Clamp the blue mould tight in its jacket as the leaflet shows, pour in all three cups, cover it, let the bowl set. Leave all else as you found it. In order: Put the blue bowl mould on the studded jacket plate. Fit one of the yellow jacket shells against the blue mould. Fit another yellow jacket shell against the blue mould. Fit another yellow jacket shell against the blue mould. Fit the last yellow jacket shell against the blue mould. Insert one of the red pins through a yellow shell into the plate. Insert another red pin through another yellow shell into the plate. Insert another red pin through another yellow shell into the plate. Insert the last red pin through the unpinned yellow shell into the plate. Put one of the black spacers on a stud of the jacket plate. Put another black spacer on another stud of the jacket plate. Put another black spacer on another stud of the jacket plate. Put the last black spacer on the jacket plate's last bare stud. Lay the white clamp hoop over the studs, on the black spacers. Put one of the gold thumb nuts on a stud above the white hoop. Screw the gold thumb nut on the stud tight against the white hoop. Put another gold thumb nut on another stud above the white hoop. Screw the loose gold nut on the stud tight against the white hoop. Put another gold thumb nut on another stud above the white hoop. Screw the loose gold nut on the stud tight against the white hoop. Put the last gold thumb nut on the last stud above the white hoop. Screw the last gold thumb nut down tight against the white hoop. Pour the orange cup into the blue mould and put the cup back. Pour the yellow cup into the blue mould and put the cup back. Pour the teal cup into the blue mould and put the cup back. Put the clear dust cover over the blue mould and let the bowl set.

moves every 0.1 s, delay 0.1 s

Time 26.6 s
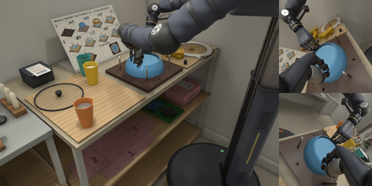C535 R511629538499600500463500407000t516538624i522552626m504553626r488554620l472549609e591559574 L496629500500600501463500407000t515462624i521448626m505446625r488446620l473450609e517562409

Rt500496500i500504500m500504500r500505500l500505500 Lt500504500i500496500m500496500r500495500l500495500
Rt500487500i499515499m500512499r500513501l499515500 Lt500512500i500486500m500488500r500488501l499483500
Rt500484501i500524497m501515500r500513501l500518500 Lt500513500i500483499m500487500r500480502l500482500
R500500500t500490500i500527495m501511500 L500498500t500509500i500482499r500485501
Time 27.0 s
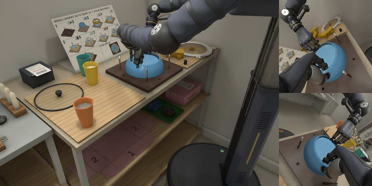C535 R511629538500600500463500407010t515532624i521555627m503559625r488561620l472557609e591559574 L496629500500600500463500407011t515468624i521444625m505440625r488440620l472442609e517562410

R500493499t500497500i500516498l501509500 L500488501i500485500r500495501l501493500
R500484499t500501500i500499501 L500478499t500502500i500496500m499497500r500501500l500496500
R500476500i500492502 L499472493501498501500t500506500i500497501m499493500r500497500l500493500e490491482
R500473500i500492502 L498472486501495501500l500494500
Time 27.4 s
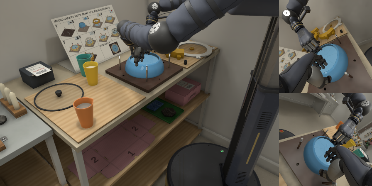C535 R511626538500600500463500407037t515522624i521578624m504570625r488571621l473572610e592557575 L496625500500600500463500407034t515477624i521425624m504430625r488427622l473427609e515561408

R500475499 L497479477503489502500
R500482499 L497488471504484502500
R500490499 L496492466505483502500
L496493465505483503500
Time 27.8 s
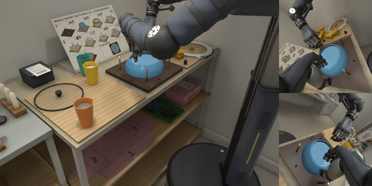C535 R511616538500600500463500407033t515523624i521570626m504570625r488571621l473573610e592553579 L495615491497600504478503403043t515482624i521424625m504423625r488423621l473422609e514560392

L496495464505482503500
L496495465505482503500
L496495465505482503500
L496495465505482503500
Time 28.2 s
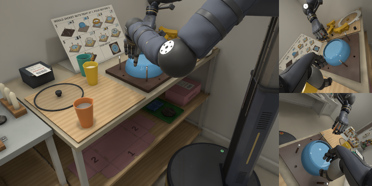C535 R511615538500600500463500407032t515523624i521570626m504570625r488571621l473573610e592552579 L492612476490599510504510401044t515482624i521424625m504423625r488423621l473422609e522562372

L496496464504482503500
L497496464504483504500
L498495465505483504500
L499496465505482503500
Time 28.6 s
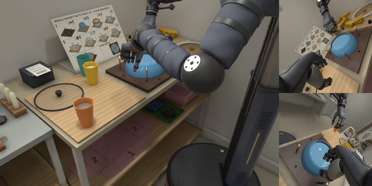C535 R511615538500600500463500407032t515523624i521570626m504570625r488571621l473573610e592552579 L490610460482597514530519406044t515482624i521424625m504423625r488423621l473422609e534564357

L500496463504482503500
L500496461504482503500
L501496459505482503500
L503497456505482503500
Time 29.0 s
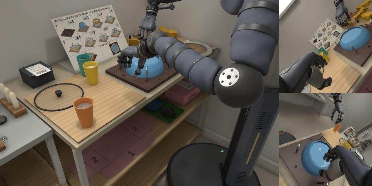C535 R511615538500600500463500407032t515523624i521570626m504570625r488571621l473573610e592552579 L490608444474595515553527419044t515482624i521424625m504423625r488423621l473422609e550564346

L504497455504482504500
L505497456504482504500
L506498456504482503500
L507498456504482503500
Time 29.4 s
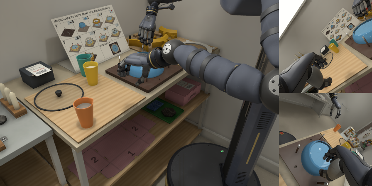C535 R511615538500600500463500407032t515523624i521570626m504570625r488571621l473573610e592552579 L491606427466593514569535436044t515482624i521424625m504423625r488423621l473422609e570561337

L506498456505482503500
L506498456505482503500
L506498456504482503500
L507498455504481503500
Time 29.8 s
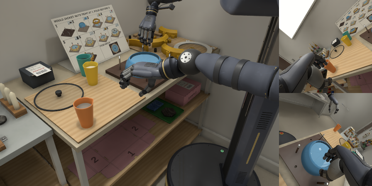C535 R511615538500600500463500407032t515523624i521570626m504570625r488571621l473573610e592552579 L493605407459590511581542459044t515482624i521424625m504423625r488423621l473422609e592559337

L507498455504481503500
L507499458504482503500
L505499466504486503500e528502520
L503500475502490502500
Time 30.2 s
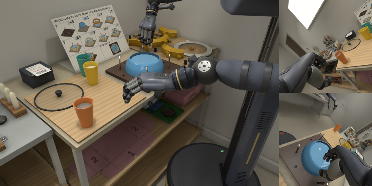C535 R511615538500600500463500407032t515523624i521570626m504570625r488571621l473573610e592552579 L496603386452588504587548488044t515482624i521424625m504423625r488423621l473422609e611559345

L501500487501494501500
hold
hold
hold
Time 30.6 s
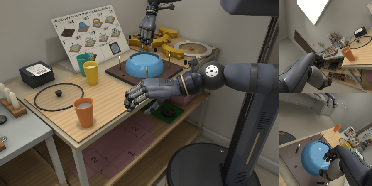C535 R511615538500600500463500407032t515523624i521570626m504570625r488571621l473573610e592552579 L497603379450587501586550498044t515482624i521424625m504423625r488423621l473422609e616560349

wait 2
Rt500497501i500505501m500502500r500499500
Rt499486502i501517502m500511502r500488495l501494498
Rt500474501i502527501m501524502r502471475l505476488
Rt500470498i502526498m502531500r503470455l507466469
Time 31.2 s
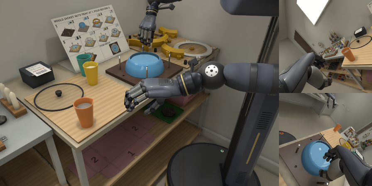C535 R511615538500600500463500407042t515518625i521577627m504573626r488568620l473571609e592552579 L497603379450587501586550498044t515482624i521424625m504423625r488423621l473422609e616560349

Rt500478496i502518496m502525498r502483457l504476459
Rt500489497r501498471l501490465
Rr500501492l500499483
Rr500500498l501500496
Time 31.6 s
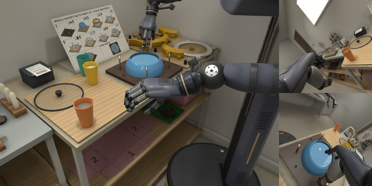C535 R511615538500600500463500407096t515489623i523601626m506605626r490539571l479538567e592552579 L497603379450587501586550498044t515482624i521424625m504423625r488423621l473422609e616560349

Rr500500497l501501497
Rl500501497
R500499501t500508502i500500499m500497500
R499495507500502500500t500517502i500492500m500488500
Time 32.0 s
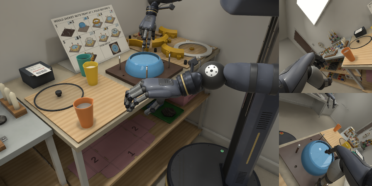C535 R511615538500600500463500407096t515488623i523601626m506606625r490540567l479539560e592552579 L497603379450587501586550498044t515482624i521424625m504423625r488423621l473422609e616560349

R497491515500504500500t500516501i500492499
R495496529500507500500t500511500m500488500
R493506543500510500500t500502499i500493499m500490500
R492511550500512500500t500502500i500495500m500495500
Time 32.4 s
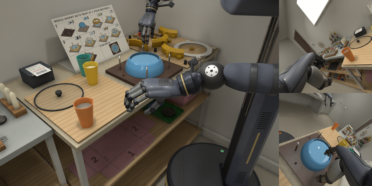C535 R510613545500600500458500409073t515505625i523592625m506594625r490540566l479539560e593550580 L497603379450587501586550498044t515482624i521424625m504423625r488423621l473422609e616560349

R491512551500513500500i500499500m501500500
R491512551500513500500t500511500i500497500m500497500l500500499
R491511551500513500500t500501500i500499500m500497500l501500500
R491511551501513500500t500510499i500493500m500493499r500501499l500500499
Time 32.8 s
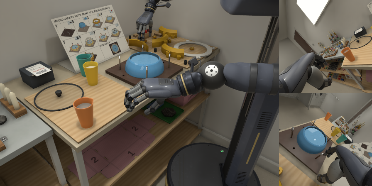C535 R506618567500600499441500419065t515508625i523588625m507589625r490540566l479539559e593550581 L497603379450587501586550498044t515482624i521424625m504423625r488423621l473422609e616560349

R491511551501513500500t500496500i501500500m500499500r500501500l500500501
R492511550501512500500m500501500
R491511549501512500500i500503500r500500501
R492509540501510500500
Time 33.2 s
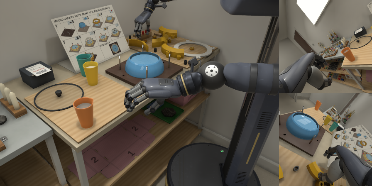C535 R503622587500600499428500430058t515512624i524584625m506584625r490540565l479539559e587552579 L497603379450587501586550498044t515482624i521424625m504423625r488423621l473422609e616560349

R495506528501507500500
R498503515
hold
hold
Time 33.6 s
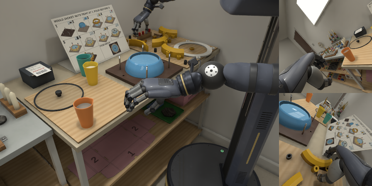C535 R501626603500600500420500440063t515508625i523586625m506586625r490540566l478539560e578553577 L497603379450587501587550498044t515482624i521424625m504423625r488423621l473422609e616560349

hold
hold
hold
hold
R499508498
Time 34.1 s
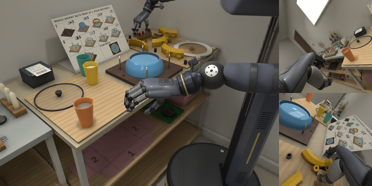C535 R501626603500600500420500440064t515508625i523586625m506586625r490540566l478539560e578553577 L497603379450587501586550498044t515482624i521424625m504423625r488423621l473422609e616560349

R499517497
R499524497499499500500
R499526498t500504500i500496500m500496500
R499522498t500505500i500495500m500495500
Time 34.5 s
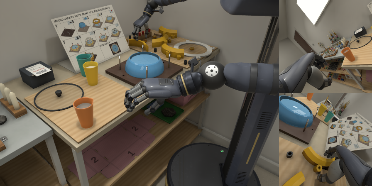C535 R501634602500600499420500440063t515508625i523586625m506586625r490540566l478539560e574555574 L497603379450586501586550498044t515482624i521424625m504423625r488423621l473422609e616560349

R500516499501500500500i500495500m500495500
R501508500t500504500i500495500m500495500
Rt500504500i500495500m500495500
Rt500504500i500495500m500495500
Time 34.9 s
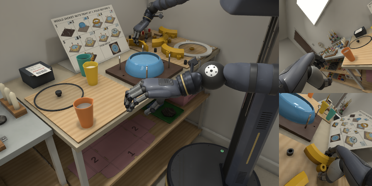C535 R501640602500600500420500440051t515513625i523580625m506580625r490540566l478539560e568556571 L497603379450587501586550498044t515482624i521424625m504423625r488423621l473422609e616560349

Rt500504500i500495500m500495500
Rt500504500i500495500m500495500
Rt500504500i500495500m500495500
R500500500t500499500i500495500m500499500
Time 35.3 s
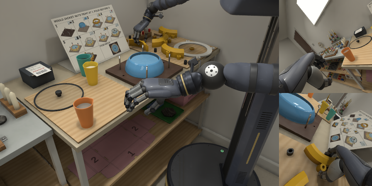C535 R500640602500600500420500440042t515517625i523573625m506574625r490540566l478539560e568556571 L497603379450587501586550498044t515482624i521424625m504423625r488423621l473422609e616560349

Rt500499500i500495500
Ri500495500m500501500
Ri500495500
Ri500495500
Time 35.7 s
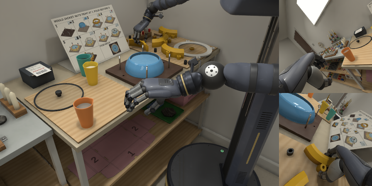C535 R500640602500600500420500440040t515516625i523568626m506574626r490540566l478539560e568556571 L497603379450587501586550498044t515482624i521424625m504423625r488423621l473422609e616560349

Rt501514497i499494498m500493498r500500499l500500498
Rt502526494i499490496m500488496r500500497l501500497
Rt502529493i499489496m500488496
Rt502528493i498487496m499488496r500500497l501501497
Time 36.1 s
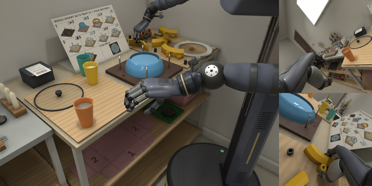C535 R501640602500600500420500440035t515519624i524566625m507572625r490540564l479539558e568556571 L497603379450587501586550498044t515482624i521424625m504423625r488423621l473422609e616560349

Rm499487496r500500497
Rl500500498
Ri499486496r500500497l500500498
R500493500
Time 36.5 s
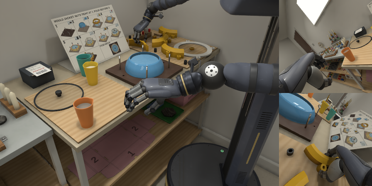C535 R500640602500600500420500440035t515519624i523566625m506572625r490540561l479540555e568556571 L497603379450587501586550498044t515482624i521424625m504423625r488423621l473422609e616560349

R500482500r500500497l500501498
R501470499
R501461495t503529492r500501498l500501498
R501459489500499500500t503533490i498485495m499485495l500501498e529486517
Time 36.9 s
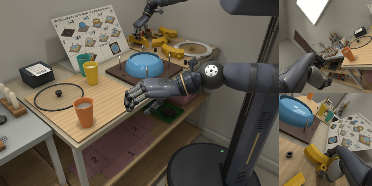C535 R500631601500600501420501440035t515519624i524566625m507572625r491540558l479541553e575555574 L497603379450587501587550498044t515482624i521424625m504423625r488423621l473422609e616560349

R501463481499496500500t504536488i498483494m499484494r499501499e524485515
R500471475499491500500r499501499
R500478471499485500500
R500484467499482500500i497483494r500501499
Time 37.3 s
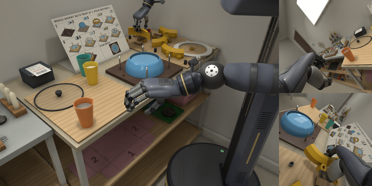C535 R501616593500600501427501432034t515520624i524566625m507572625r490542557l478542551e585550580 L497603379450586501586550498044t515482624i521424625m504423625r488423621l473422609e616560349

R501489463500481501500
R501493459500481501500
R502495457499482500500
R501495456499482500500
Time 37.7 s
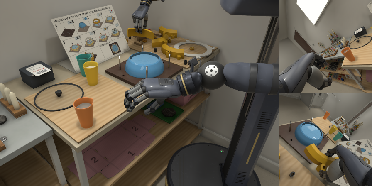C535 R501612578500600501446500416034t515520624i523566625m506572625r490542556l478542551e586549580 L497603379450587501586550498044t515482624i521424625m504423625r488423621l473422609e616560349

R501495456500481500500
R501495457500482500500
R501497459499482499500
R501502468499486500500
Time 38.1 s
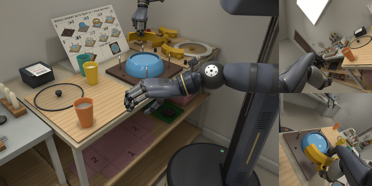C535 R502610557500600501474501403034t515520624i523566625m506572625r490542556l478542551e582552578 L497603379450587501587550498044t515482624i521424625m504423625r488423621l473422609e616560349

R501510481500492500500
R500511492
R500505498
R500501500
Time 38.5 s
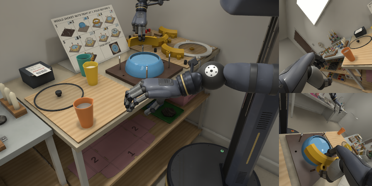C535 R502614550500600500485501401034t515520624i523566625m506572625r490542556l478542551e579555575 L497603379450587501587550498044t515482624i521424625m504423625r488423621l473422609e616560349

hold
hold
hold
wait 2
R501503499499500499500
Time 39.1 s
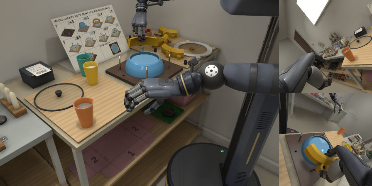C535 R502614550500600500485500401034t515520624i523566625m506572625r490542556l478542551e579555575 L497603379450587501587550498044t515482624i521424625m504423625r488423621l473422609e616560349

R501507499
R501509499500500499500
R500509500
R500505500
